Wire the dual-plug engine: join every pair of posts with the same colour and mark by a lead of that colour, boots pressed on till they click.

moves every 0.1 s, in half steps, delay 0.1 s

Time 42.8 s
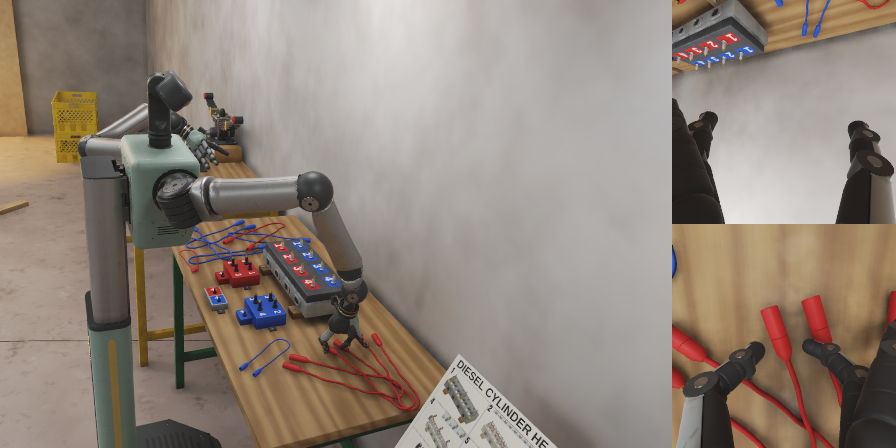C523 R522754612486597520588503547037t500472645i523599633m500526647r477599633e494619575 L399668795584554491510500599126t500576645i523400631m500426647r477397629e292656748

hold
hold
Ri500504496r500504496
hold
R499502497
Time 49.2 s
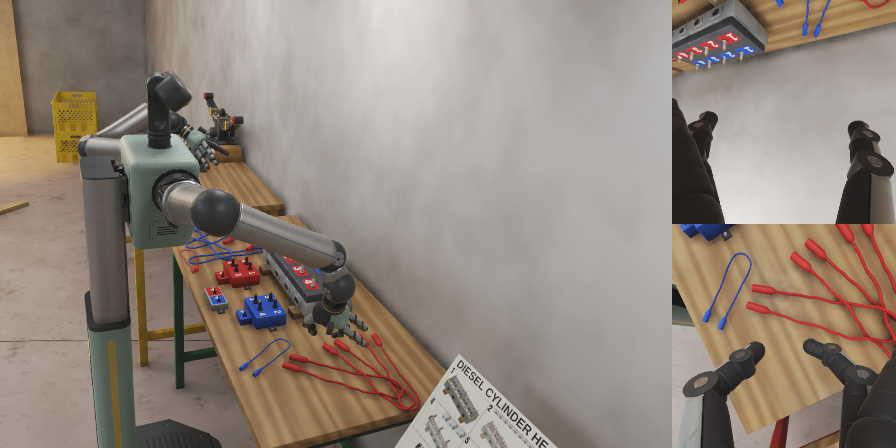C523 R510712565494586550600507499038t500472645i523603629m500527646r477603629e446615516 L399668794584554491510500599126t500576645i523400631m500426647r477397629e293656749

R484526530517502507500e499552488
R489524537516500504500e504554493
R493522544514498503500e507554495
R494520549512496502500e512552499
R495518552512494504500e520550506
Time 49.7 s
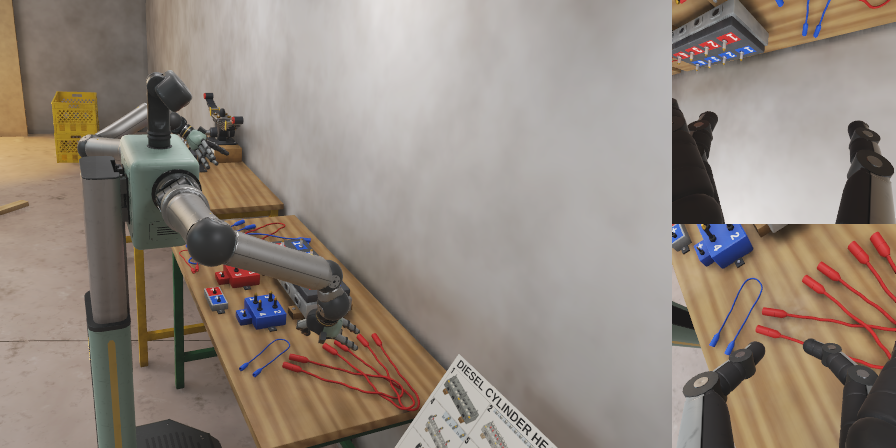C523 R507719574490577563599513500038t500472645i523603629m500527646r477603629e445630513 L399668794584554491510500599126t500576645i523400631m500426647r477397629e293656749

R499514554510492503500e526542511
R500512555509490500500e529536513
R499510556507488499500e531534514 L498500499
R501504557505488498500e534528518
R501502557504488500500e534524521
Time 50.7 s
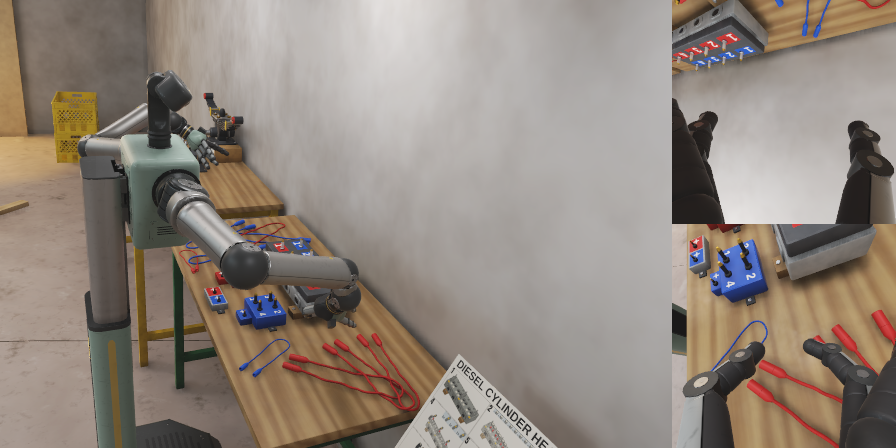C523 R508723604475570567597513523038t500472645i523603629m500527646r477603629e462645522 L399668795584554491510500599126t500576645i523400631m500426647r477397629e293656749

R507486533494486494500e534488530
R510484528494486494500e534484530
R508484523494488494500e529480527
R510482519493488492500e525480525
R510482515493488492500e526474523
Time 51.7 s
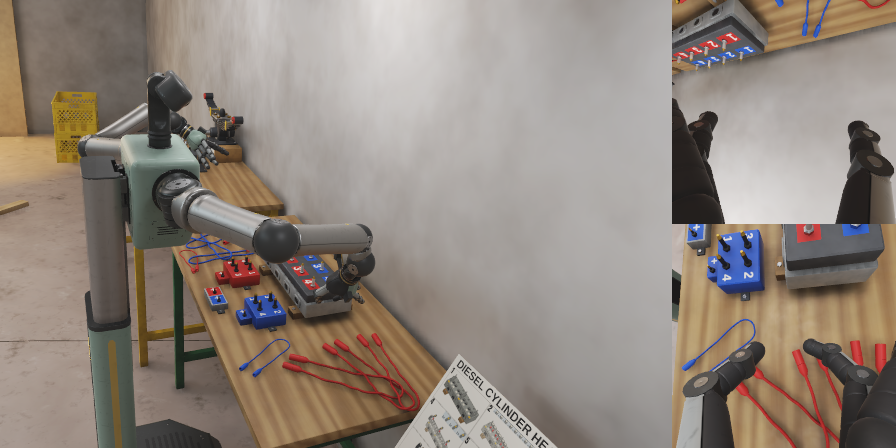C523 R514715616471580552590506542038t500472645i523603629m500527646r477603629e477634535 L399668795584554491510500599126t500576645i523400631m500426647r477397629e293656748

R512482495492494494500e510476515
R512484495494496494500e507474513
R510486494494498494500e505478512
R509484496494498494500e505480512
R507486495494498494500e503478511
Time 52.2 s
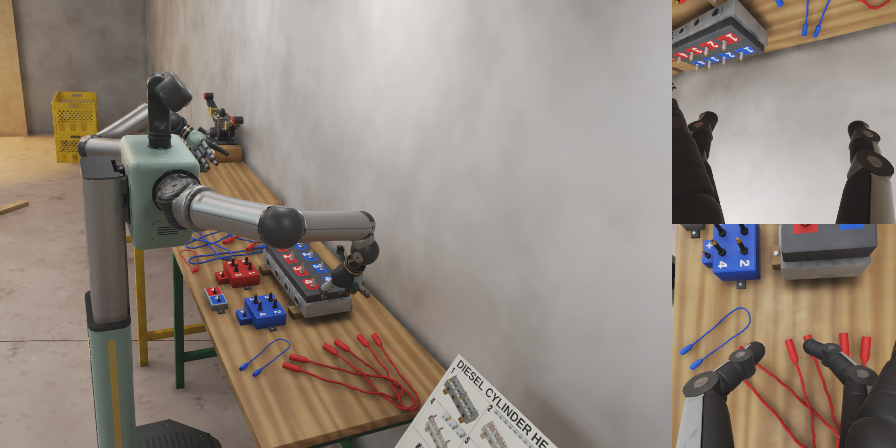C523 R517711615474586544589504545038t500472645i523603629m500527646r477603629e479627538 L399668795584554491510500599126t500576645i523400631m500426647r477397629e293656748

R506488494496498495500
R505490496497498496500
R503494495496498498500
R502496496
hold
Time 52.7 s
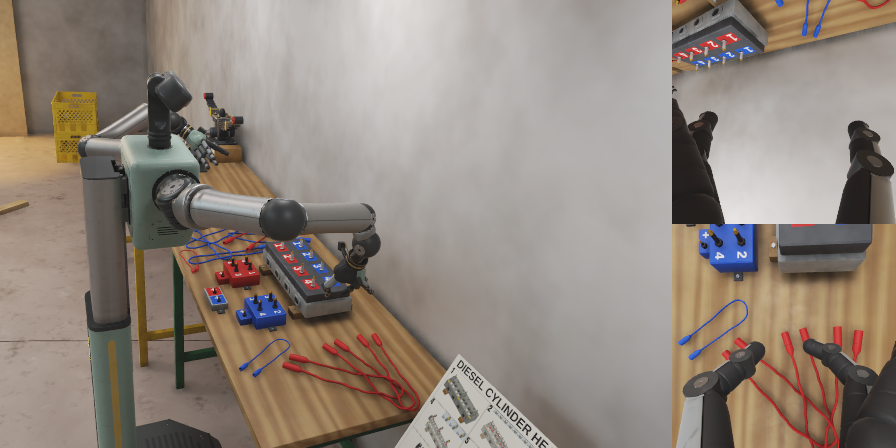C523 R519708614476588540588502547038t500472645i523603629m500527646r477603629e479624540 L399668795584554491510500599126t500576645i523400631m500426647r477397629e293656749

hold
hold
hold
R500508496
R501522494
R504554493e511534506
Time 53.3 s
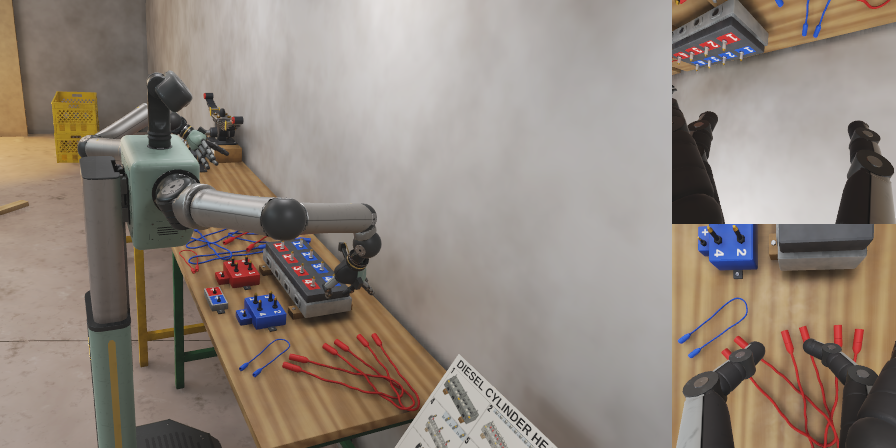C523 R520709614476588540588503547038t500472645i523603629m500527646r477603629e479624540 L399668795584554491510500599126t500576645i523400631m500426647r477397629e293656749

R506584494502498501500e517552507
R506600492e518552517
R509602491e518540521
R504600493501502498500e515536519
R500594496
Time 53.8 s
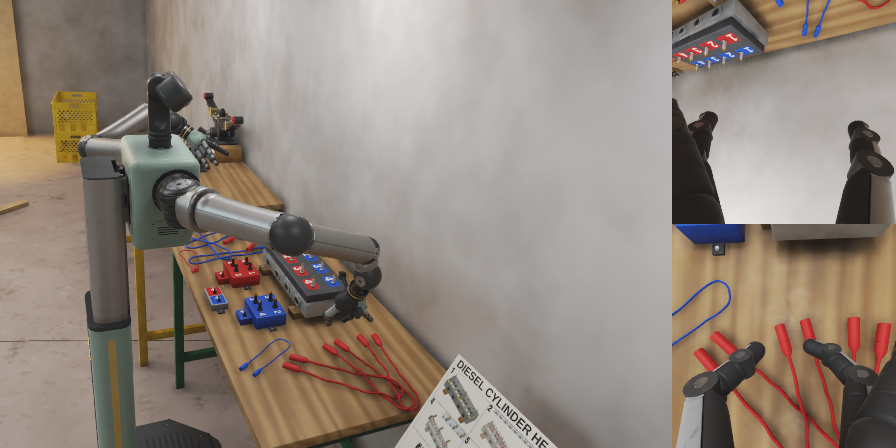C523 R522734612475588540588504548038t500472645i523603629m500527646r477603629e484635544 L399668795584554491510500599126t500576645i523400631m500426647r477397629e293656749

R498572495499502497500
R499548497
R498520499
R498506499
hold
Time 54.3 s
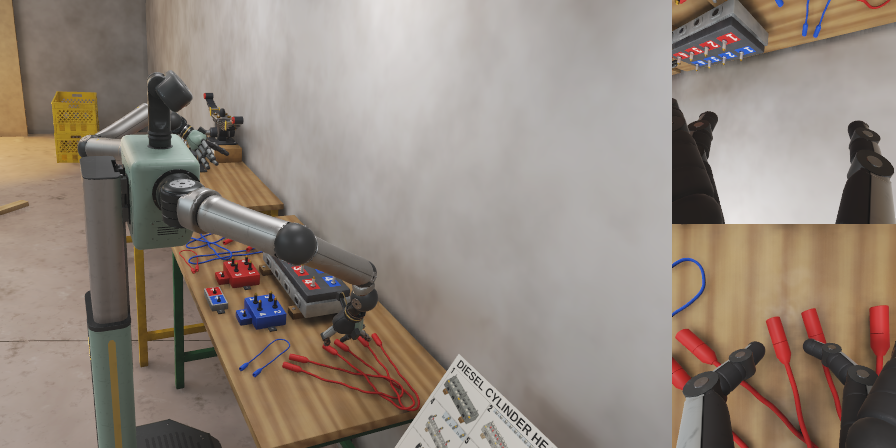C523 R522748611476588540588503547038t500472645i523603629m500527646r477603629e486642547 L399668795584554491510500599126t500576645i523400631m500426647r477397629e292656748

hold
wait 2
R498512492501502498500
R498526487501504498500
R498524490
R498514495
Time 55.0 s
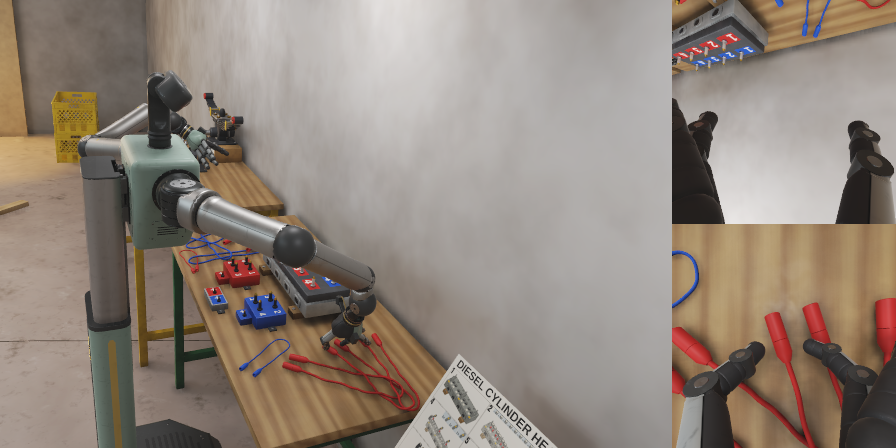C523 R522752610477589540589502545038t500472645i523603629m500527646r477603629e486643547 L399668795584554491510500599126t500576645i523400631m500426647r477397629e293656748

R498504499
hold
hold
hold
R498500499
R498504499
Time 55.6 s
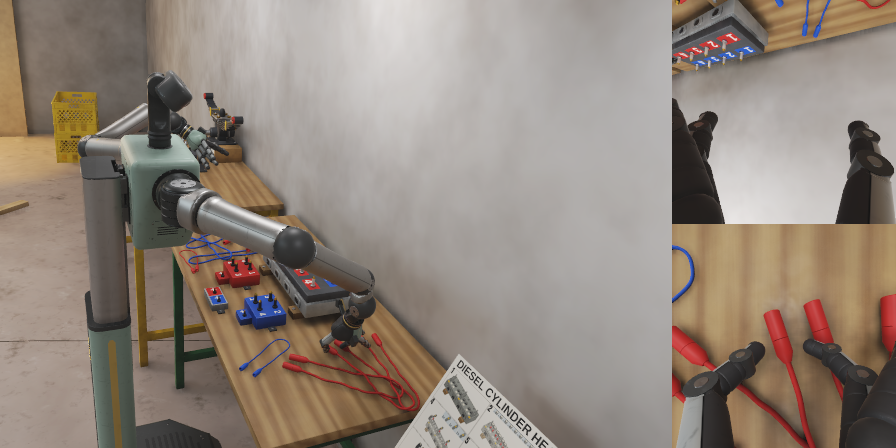C523 R522753610477589540589502545038t500472645i523603629m500527646r477603629e486644547 L399668795584554491510500599126t500576645i523400631m500426647r477397629e293656748

R498506499
R499508497
R501508498
R498508499
R498506499
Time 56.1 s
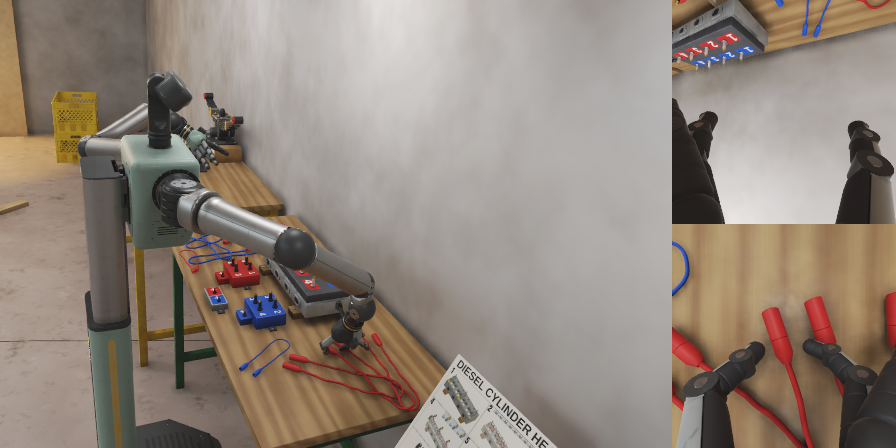C523 R522755610477589541589502545037t500472645i523603629m500526646r477603629e486645548 L399668795584554491510500599126t500576645i523400631m500426647r477397629e293656748

R498508499
R500510500m500502501
R500510500
R498498499m500505501
Rm500506502
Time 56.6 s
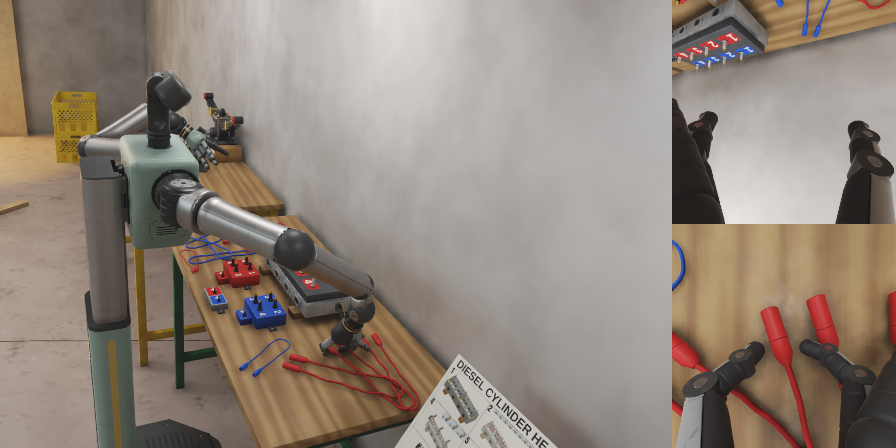C523 R522756610478589541589502545034t500471645i523603629m500523646r477603629e486646548 L399668795584554491510500599126t500576645i523400631m500426647r477397629e293656749

hold
hold
R498500499
hold
Rt500502500m500499500
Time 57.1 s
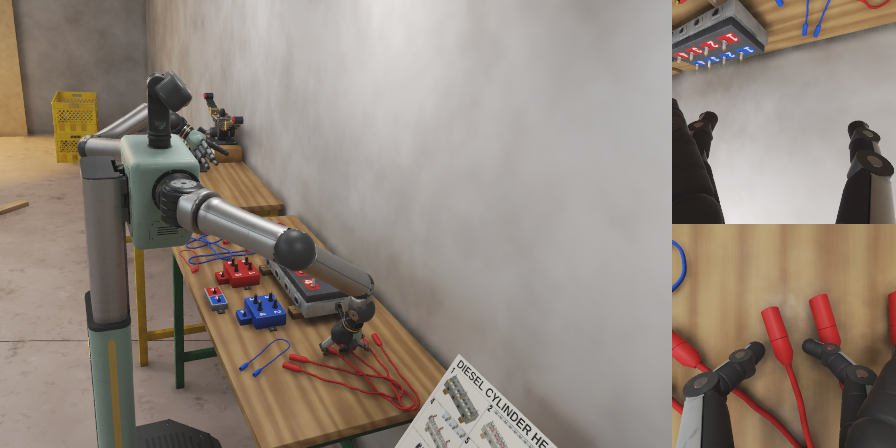C523 R522756610478589541589502545037t500472645i523603629m500526647r477603629e486646548 L399668795584554491510500599126t500576645i523400631m500426647r477397629e293656749

Rt500504500m500495500
Rt500504500
Rt500504500
Rt500504500m500495500
Rt500504500m500495500
Rt500504500m500495500
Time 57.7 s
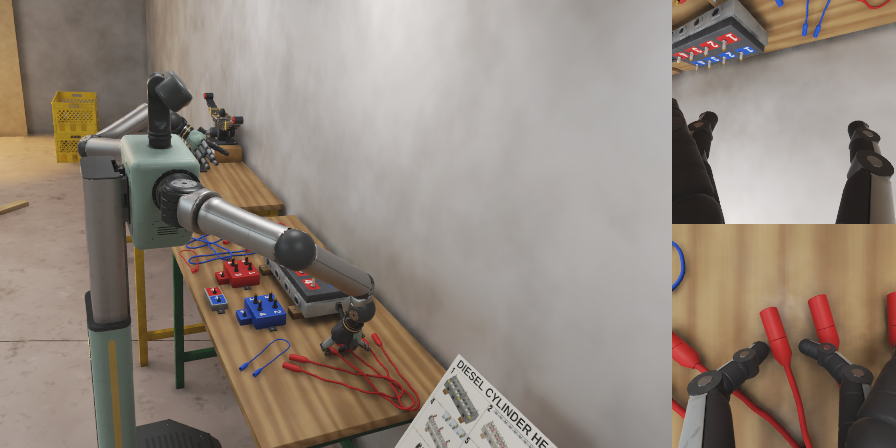C523 R522756610478589541589502545028t500476645i523603629m500522646r477603629e486646548 L399668795584554491510500599126t500576645i523400631m500426647r477397629e292656749

R498500499t500504500m500495500
Rt500504500m500495500
Rt500504500m500495500
Rt500504500m500495500
Rt500501500m500497499
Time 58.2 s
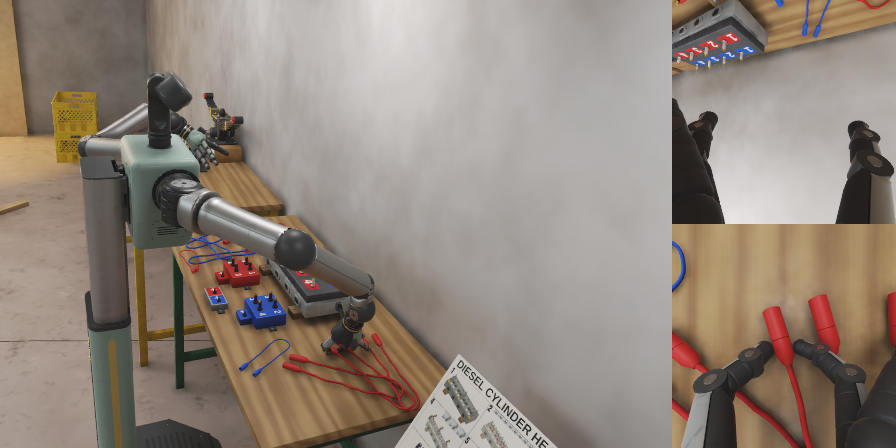C523 R522756610478589541589502545017t500481645i523603629m500516647r477603629e486646548 L399668795584554491510500599126t500576645i523400631m500426647r477397629e293656748

Rt500518492i500496504m500472486r500496504
Rt500532481i500494505m500454465r500494505
Rt500535478i500494505m500453462r500494505
Rt500530483i500494505m500459471r500494505
Rt500524488i500494505m500465479r500494505
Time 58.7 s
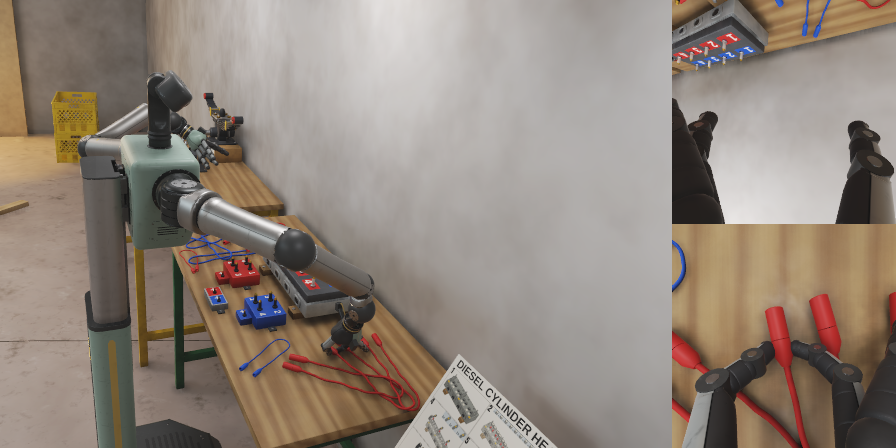C523 R522757610477589540589502545011t500484644i523598633m500512645r477598633e486646548 L399668795584554491510500599126t500576645i523400631m500426647r477397629e293656748

Rt500519492i500494505m500472485r500494505
Rt500522490i500493505m500468482r500494505
R499492497t500528485m500460473r500493505
R499470497t500532481m500455467
R502440496t500534479i500497502m500453463
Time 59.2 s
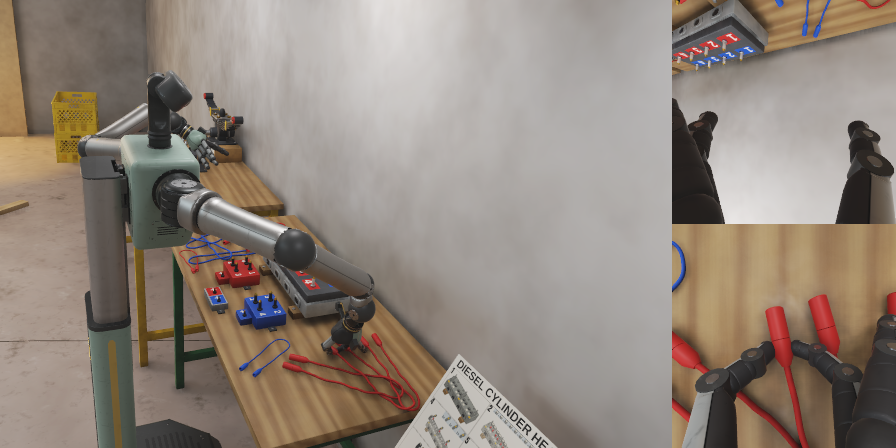C523 R522756610478589540589502545011t500484644i523590639m500513645r477592638e486646548 L399668795584554491510500599126t500576645i523400631m500426647r477397629e293656748

R507406495t500529483i500496503m500459471r500497502
R508386493t500524488i500495503m500465479r500497502
R508378493t500521490i500498501m500467482r500498501e486450479
R507380495t500526487i500501499m500462476r500500499e488450484
R507380495503502499500t500529483i500505497m500457469e483458484
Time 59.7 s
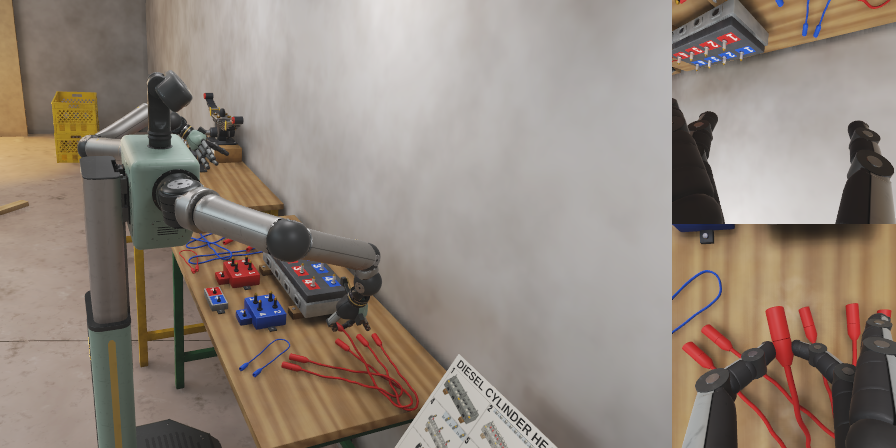C523 R524731609478589541589501545011t500484644i523583644m500513646r477587641e482636541 L399668794584554491510500599126t500576645i523400631m500426647r477397629e292656748

R507380495505504498500t500533480m500453462e479464480
R508378493511506497500t500536476i500506496m500449456r500505497
R507378495515506492500t500538474m500448452
R507380495520508492500
R507380495523508492500
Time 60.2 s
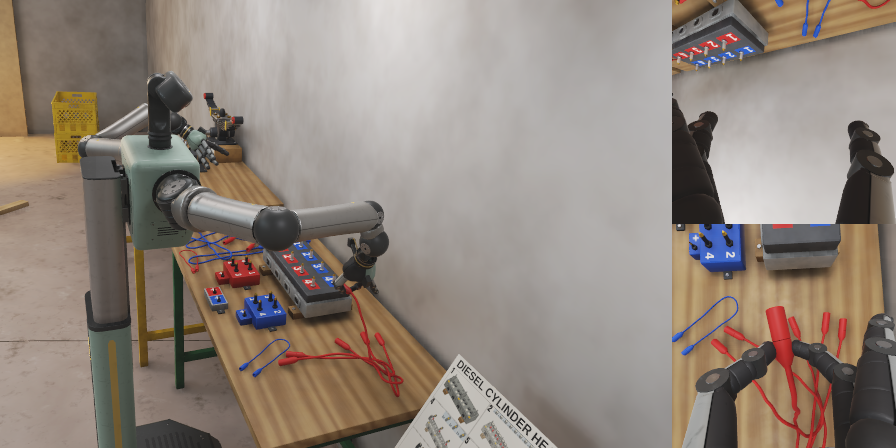C523 R526698608483586549591494541010t500485643i523586642m500513646r477586642e475628534 L399668795584554491510500599126t500576645i523400631m500426647r477397629e293656749

R508382493525508491500
R507382495528508490500
R507382495529508488500e468496474
R507382495529506488500
R507380495530506486500
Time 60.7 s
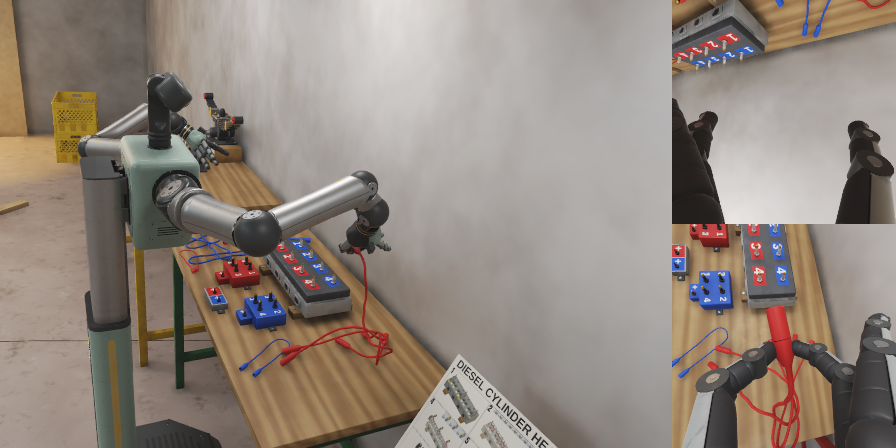C523 R529665607495572569592477530010t500485643i523584643m500513645r477588641e466627525 L399668794584554491510500599126t500576645i523400631m500426647r477397629e293656749

R507382495526506485500
R506380494525504484500
R506380494523502483500
R506380494523502483500
R505382496521504482500
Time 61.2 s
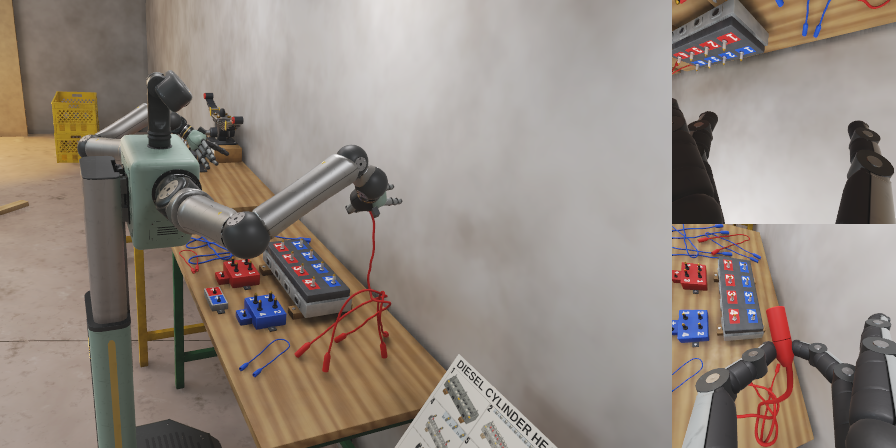C523 R531632605508552585589458518010t500485643i523584643m500513645r477588641e461627522 L399668794584554491510500599126t500576645i523400631m500426647r477397629e293656749

R504380497519502481500e496476503
R499380497518500480500
R490382506514498478500
R482396517511494479500
R473432524507492483500
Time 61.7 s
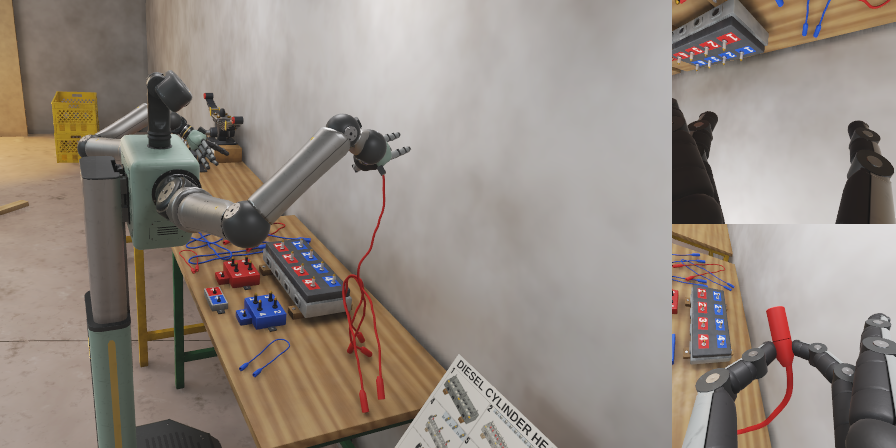C523 R532600605516535592579440509010t500485643i523584643m500513645r477588641e461621524 L399668794584554491510500599126t500576645i523400631m500426647r477397629e293656749

R473466524501492489500
R484490512
R493496501
hold
hold
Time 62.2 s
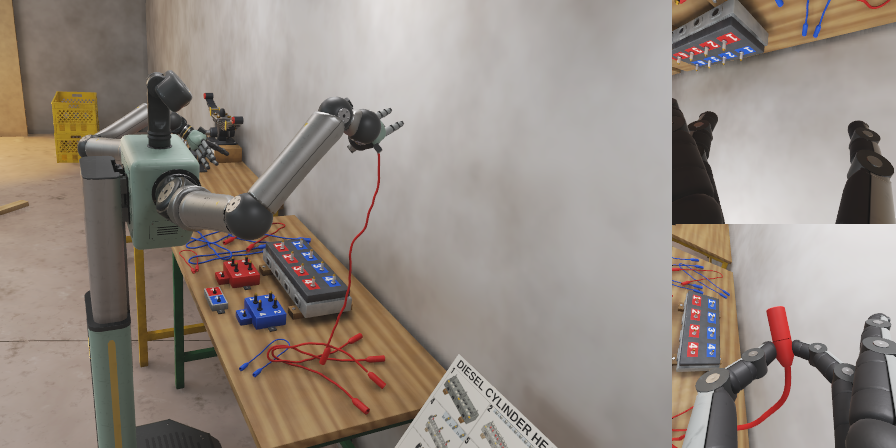C523 R528590610514531594574433511010t500485643i523584643m500513645r477588641e462618525 L399668795584554491510500599126t500576645i523400631m500426647r477397629e293656749

hold
hold
R497500501
hold
R496498498
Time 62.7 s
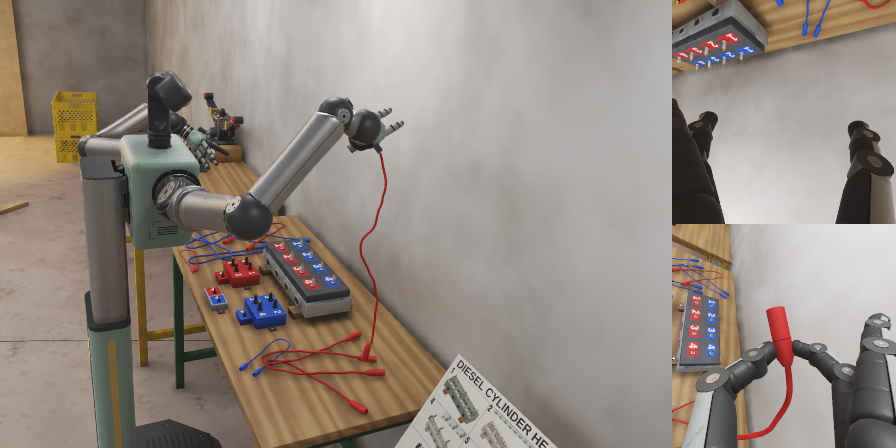C523 R528590610514531594574433511010t500485643i523584643m500513645r477588641e462618525 L399668794584554491510500599126t500576645i523400631m500426647r477397629e293656749

hold
hold
hold
hold
hold
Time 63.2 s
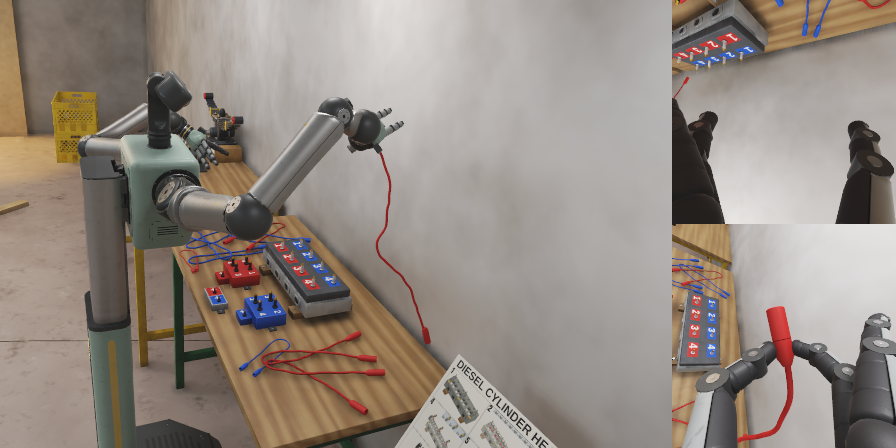C523 R528590610514531594574433511010t500485643i523584643m500513645r477588641e462618525 L399668794584554491510500599126t500576645i523400631m500426647r477397629e293656749

hold
hold
hold
hold
hold
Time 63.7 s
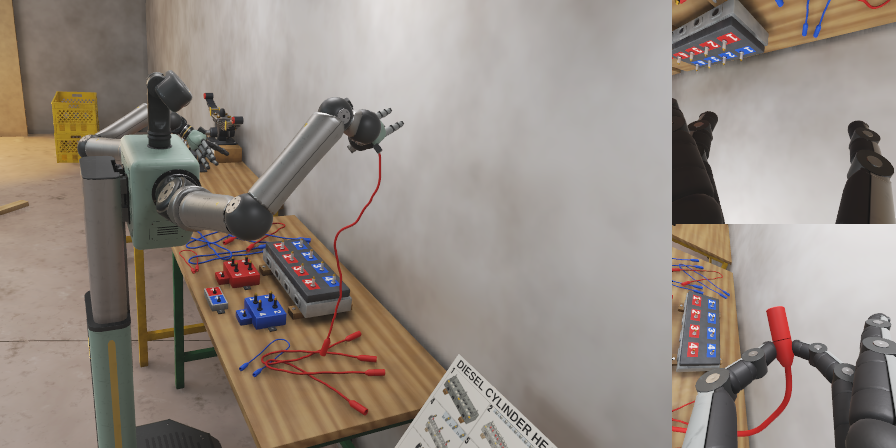C523 R528590610514531594574433511010t500485643i523584643m500513645r477588641e462618525 L399668794584554491510500599126t500576645i523400631m500426647r477397629e293656749

hold
hold
Rt500537475m500447451
hold
hold
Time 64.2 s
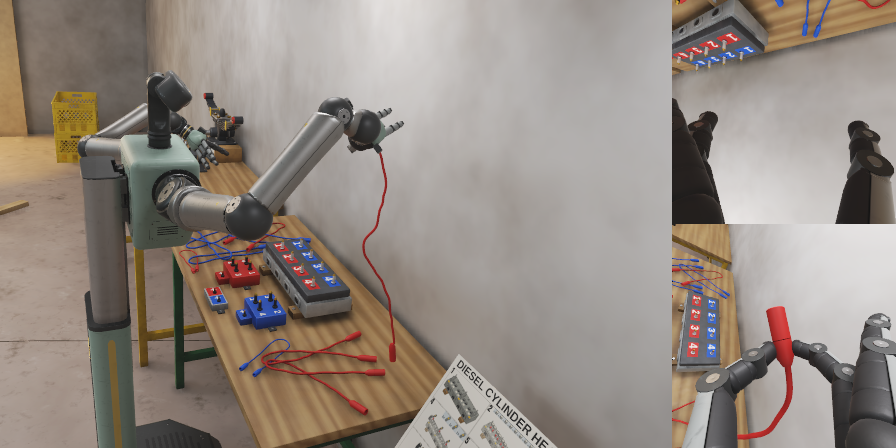C523 R528590610514531594574433511010t500485643i523584643m500513645r477588641e462618525 L399668794584554491510500599126t500576645i523400631m500426647r477397629e293656749

hold
hold
hold
hold
hold
